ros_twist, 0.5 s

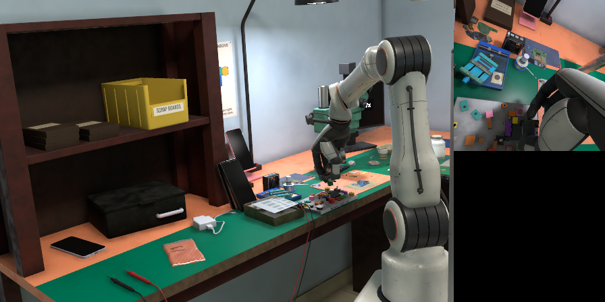R 408 -388 52, -17 15 -97, 71 -66 -23, 0, tips 24 52 155, 26 80 157, 9 64 89, -14 60 80, -31 59 72. Camera -201 1183 560, 52 -83 -22, -86 -51 -8

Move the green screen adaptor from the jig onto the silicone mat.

twist: {linear: {x: -0.046, y: -0.085, z: 0.000}, angular: {x: -0.02, y: -0.02, z: 1.10}}
gripper: {position: 0.000}
thumb: {thumb_x: 0.000, thumb_y: 0.000, thumb_z: 0.000}
index: {index_x: 0.000, index_y: 0.000, index_z: 0.000}
middle: {middle_x: 0.000, middle_y: 0.000, middle_z: 0.000}
ring: {ring_x: 0.001, ring_y: 0.003, ring_z: -0.002}
little: {little_x: 0.000, little_y: 0.000, little_z: 0.000}
